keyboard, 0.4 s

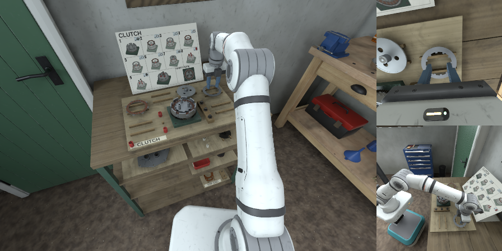R 129 515 726, 0 100 0, 96 1 29, 38. Camera 569, 0 76 66, 100 0 0

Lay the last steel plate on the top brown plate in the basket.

> a1 f16 q4
